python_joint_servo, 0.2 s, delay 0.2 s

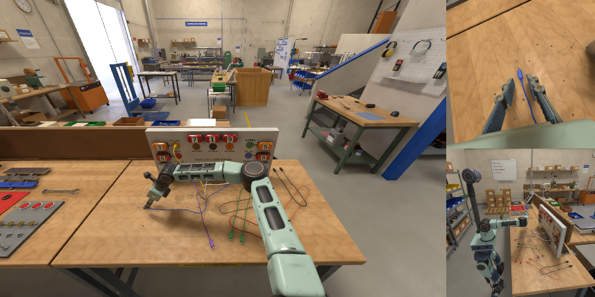R joints 2 89 81 85 -90 47 3, 493 517 61, 10 55 -83, 99 -16 1, 34. Torso joints 433. Base. Head 0 34. Camera 9 135 728, 83 0 -56, 0 -100 0
arm.servo_j([0.030, 1.554, 1.406, 1.483, -1.577, 0.814, 0.055])
arm.gripper.move(0.034)
torso.move(0.433)
base.move(0.000, 0.000, 0.000)
head.move(0.000, 0.595)

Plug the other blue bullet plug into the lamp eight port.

arm.servo_j([0.001, 1.570, 1.393, 1.445, -1.582, 0.799, 0.050])
